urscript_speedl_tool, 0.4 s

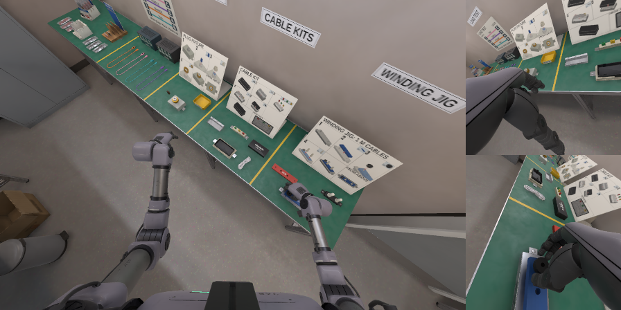R 328 922 119, 2 100 0, -48 1 88, 35, tips 15 22 124, 23 72 126, 5 72 125, -11 40 66, -27 37 59. L -309 731 326, 0 100 0, -2 0 -100, 96, tips 15 12 123, 26 -105 124, 5 -106 125, -16 -106 122, -40 -102 103. Base. Camera 968, 0 93 36, 100 0 0

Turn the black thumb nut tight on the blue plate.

speedl(in_tool([0.000, -0.006, -0.001, 0.00, 0.00, -2.07]), a=5) # right
rq_move(162) # right
set_thumb([0.000, 0.000, 0.000]) # right
set_index([0.000, 0.000, 0.000]) # right
set_middle([0.000, 0.000, 0.000]) # right
set_ring([0.000, 0.000, 0.000]) # right
set_little([0.000, 0.000, 0.000]) # right
speedl(in_tool([0.000, 0.000, 0.000, 0.00, 0.00, 0.00]), a=5) # left
rq_move(0) # left
set_thumb([0.000, 0.000, 0.000]) # left
set_index([0.000, 0.000, 0.000]) # left
set_middle([0.000, 0.000, 0.000]) # left
set_ring([0.000, 0.000, 0.000]) # left
set_little([0.000, 0.000, 0.000]) # left
set_base([0.000, 0.000, 0.000])
